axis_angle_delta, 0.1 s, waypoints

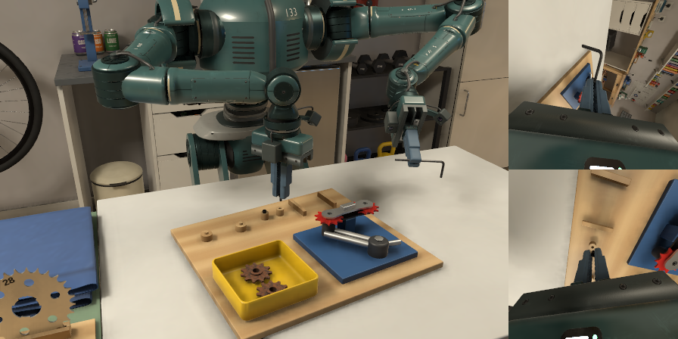R 444 -90 867, -1 0 -100, 82 58 0, 7. L 515 160 926, 80 -35 -49, 45 -19 87, 3. Base. Camera 1187 -393 1271, -87 29 -41, 32 95 -1

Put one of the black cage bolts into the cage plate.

right position: 1.9 1.9 3.7; rotation: 0.00 0.00 1.00 18.7; gripper: 0.0
left position: 0.0 0.0 0.0; gripper: 0.0
base: 0.0 0.0 0.0
